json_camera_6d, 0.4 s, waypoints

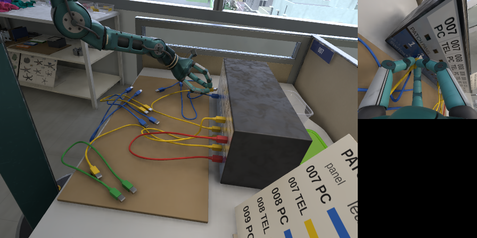R 111 -122 834, 82 57 2, -6 12 -99, 7, tips 0 -15 152, 4 2 149, -14 8 152. Base. Camera 442, 7 -82 -57
{"arm": {"position": [0.111, -0.122, 0.834], "rotation": [0.563, -0.816, -0.130, -0.061, 0.116, -0.991], "gripper": 0.007, "thumb": [0.000, -0.015, 0.152], "index": [0.004, 0.002, 0.149], "middle": [-0.014, 0.008, 0.152]}, "base": [0.000, 0.000, 0.000]}

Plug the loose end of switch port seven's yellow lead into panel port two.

{"arm": {"position": [0.108, -0.143, 0.810], "rotation": [0.660, -0.749, -0.050, 0.139, 0.188, -0.972], "gripper": 0.000, "thumb": [0.000, -0.006, 0.148], "index": [0.002, 0.002, 0.150], "middle": [-0.002, 0.000, 0.145]}, "base": [0.000, 0.000, 0.000]}
